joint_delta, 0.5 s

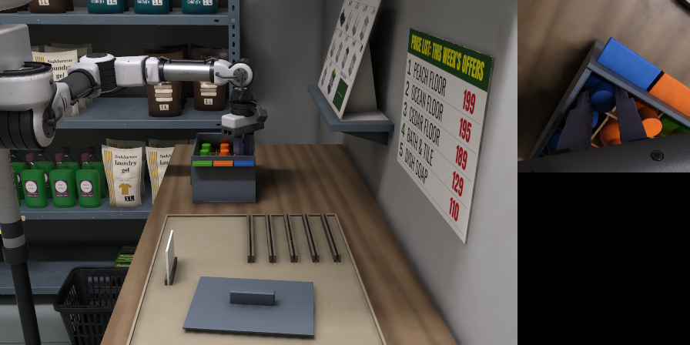R joints -85 95 89 94 -95 -90 36, 668 332 119, 0 0 -100, -70 -71 0, 23. Torso joints 645. Base. Camera 668 -1063 587, 3 94 -34, 100 -3 1

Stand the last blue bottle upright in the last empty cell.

R500499500501501500500515 B500500500
